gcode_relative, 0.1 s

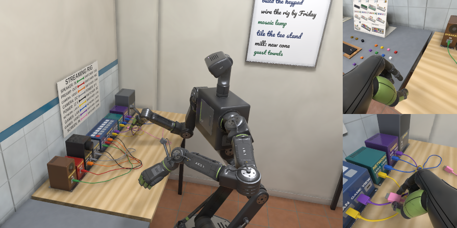R 403 -520 882, 53 -23 -82, -41 -91 -1, 7, tips 16 32 124, 15 63 126, 7 45 62, -10 43 56, -22 42 51. L 474 216 981, 16 -46 -87, -95 -31 -1, 10, tips 15 -29 124, 15 -65 126, 6 -43 74, -10 -40 66, -21 -39 59. Base. Camera 723 1289 1826, -29 -86 -42, -95 30 4

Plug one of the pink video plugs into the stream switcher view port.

T1 G91 G1 X8.4 Y-7.4 Z-7.9 A-0.2 B0.1 C-1.2 S0.0
T1 M100 (thumb) 0.0 1.0 0.0
T1 M100 (index) 0.5 -1.0 -0.5
T2 G91 G1 X0.0 Y0.0 Z0.0 A0.0 B0.0 C0.0 S9.8
